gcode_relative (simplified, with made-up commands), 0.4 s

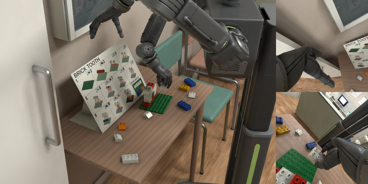R 264 -261 123, 0 0 -100, -96 28 0, 17, tips 12 18 105, 12 59 105, 6 37 56, -9 34 50, -18 34 45. L 471 52 519, 0 0 -100, -100 0 0, 81, tips 13 10 103, 18 -89 104, 3 -90 105, -11 -90 102, -24 -88 86. Base. Camera 258 1225 1058, 7 -83 -55, -100 -9 0

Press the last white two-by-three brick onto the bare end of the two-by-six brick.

T1 G91 G1 X37.1 Y-47.0 Z8.5 A0.0 B0.0 C0.0 S1.6
T2 G91 G1 X0.1 Y0.2 Z0.0
